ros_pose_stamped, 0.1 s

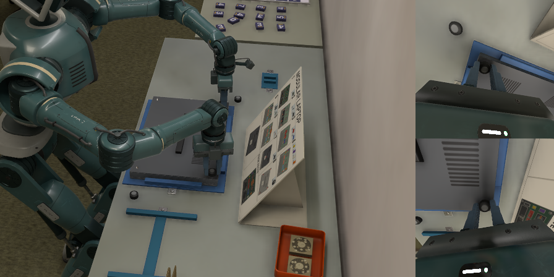R 535 -165 48, 0 -1 -100, 96 27 0, 24. L 533 178 49, 0 1 -100, 16 -99 0, 24. Base. Camera 658 -1420 1220, -8 76 -64, 99 12 2
right_pose: {position: {x: 0.5351, y: -0.1653, z: 0.0483}, orientation: {x: 0.605, y: 0.796, z: -0.003, w: 0.002}}
right_gripper: {position: 0.0243}
left_pose: {position: {x: 0.5328, y: 0.1784, z: 0.0488}, orientation: {x: -0.997, y: -0.079, z: -0.002, w: 0.002}}
left_gripper: {position: 0.0241}
base: {forward: 0.0000, left: 0.0000, turn_left: 0.000}

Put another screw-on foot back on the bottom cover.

right_pose: {position: {x: 0.5351, y: -0.1654, z: 0.0503}, orientation: {x: 0.791, y: 0.612, z: 0.002, w: 0.001}}
right_gripper: {position: 0.0214}
left_pose: {position: {x: 0.5311, y: 0.1771, z: 0.0508}, orientation: {x: -0.983, y: 0.186, z: 0.001, w: 0.001}}
left_gripper: {position: 0.0207}
base: {forward: -0.0002, left: 0.0000, turn_left: 0.000}
